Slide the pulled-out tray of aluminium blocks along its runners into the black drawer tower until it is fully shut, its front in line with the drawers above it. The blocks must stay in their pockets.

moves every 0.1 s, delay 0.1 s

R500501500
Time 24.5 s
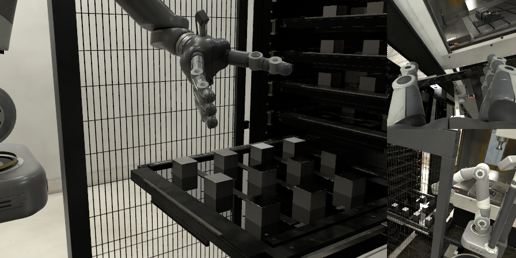C514 R526525433555536425418536457152t500408676i530590678m500590678r470590678e420443443

R498504498501502501500
R495508496503505503500
R492513494505509505500
R488517493507512506500
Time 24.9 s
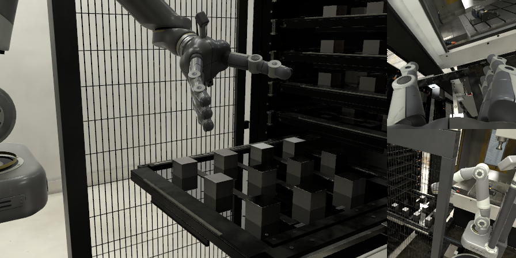C514 R523528432548542423413535465152t500408676i530590678m500590678r470590678e421443443

R485520493508514507500
R483519493508515507500
R483519493508516508500
R482519494507516508500
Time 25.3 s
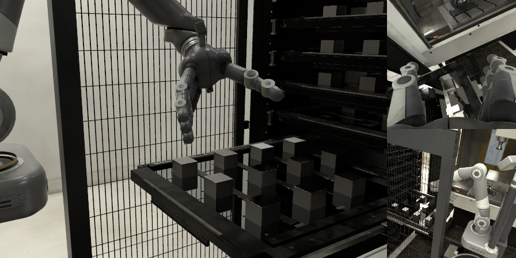C514 R516536429525555420405528489152t500408676i530590678m500590678r470590678e426445445

R482518494506516508500
R482518494506516507500
R482518494506516507500
R482518494505517507500
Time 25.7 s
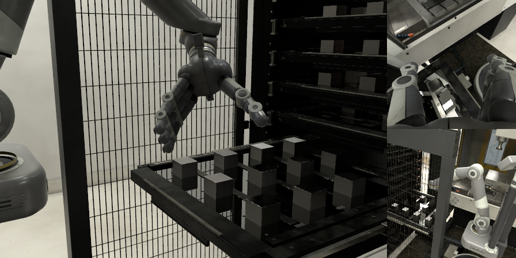C514 R507544426499563423403517515152t500408676i530590678m500590678r470590678e432447447

R483517494504517507500
R483518494504517507500
R483518494505517506500
R483518494504517506500
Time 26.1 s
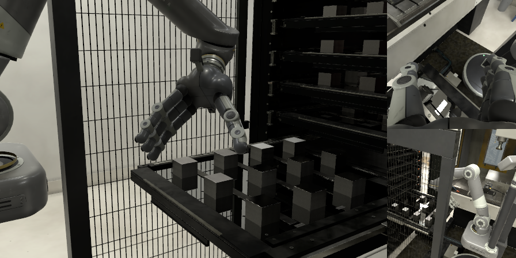C514 R499552424474567431409506540152t500408676i530590678m500590678r470590678e439450448

R483518495504517506500
R484519496504517506500
R484518496505517506500
R484518496505517505500
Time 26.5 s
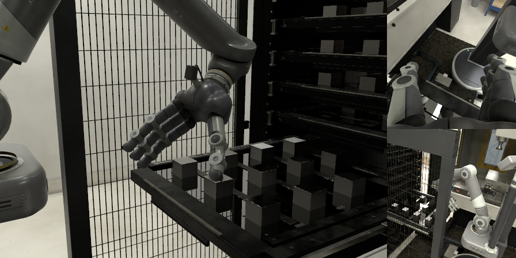C514 R492558423454567442420496560152t500408676i530590678m500590678r470590678e445453448

R485518497505517505500
R485518498506517504500
R485517499506517504500
R485516499506517503500
